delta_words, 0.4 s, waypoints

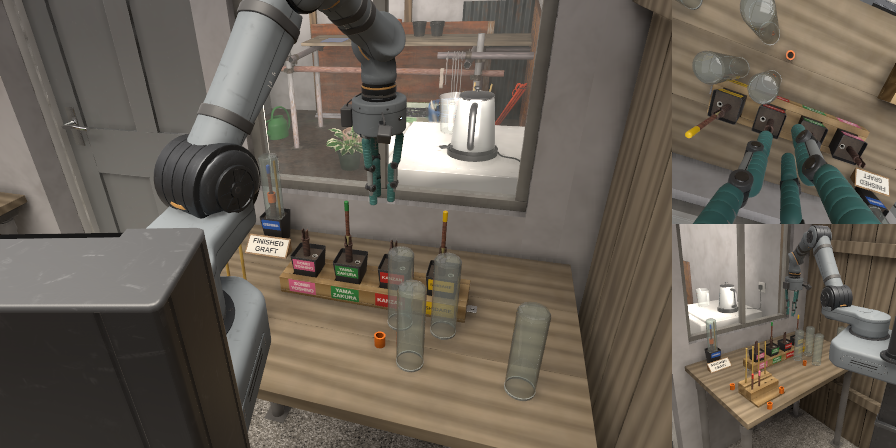R 68 421 876, 1 100 2, -72 2 -69, 27. Base. Camera 723, -3 48 87, 100 5 0

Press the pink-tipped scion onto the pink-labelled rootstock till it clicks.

R left 148 down 9 near 16 ccw 2 tipleft 1 B500500500
